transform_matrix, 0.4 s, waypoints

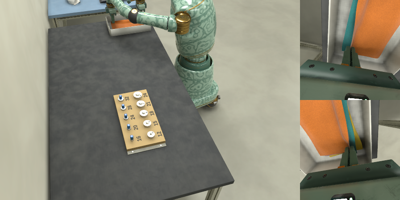R 451 -102 39, 0 1 -100, 34 -94 -1, 2. L 655 -27 40, 0 -1 -100, -34 94 -1, 2. Base. Camera 234 1776 1078, 5 -69 -72, -100 -8 0
right matrix: 0.939 0.344 -0.003 0.451 0.344 -0.939 0.012 -0.102 0.001 -0.012 -1.000 0.039; gripper: 0.002
left matrix: -0.940 -0.343 -0.003 0.655 -0.343 0.939 -0.007 -0.027 0.005 -0.005 -1.000 0.040; gripper: 0.002
base: 0.000 0.000 0.000

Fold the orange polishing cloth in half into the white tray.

right matrix: 0.939 0.344 0.005 0.452 0.343 -0.939 0.013 -0.103 0.009 -0.010 -1.000 0.039; gripper: 0.013
left matrix: -0.940 -0.341 -0.003 0.655 -0.341 0.940 -0.007 -0.027 0.005 -0.006 -1.000 0.040; gripper: 0.013
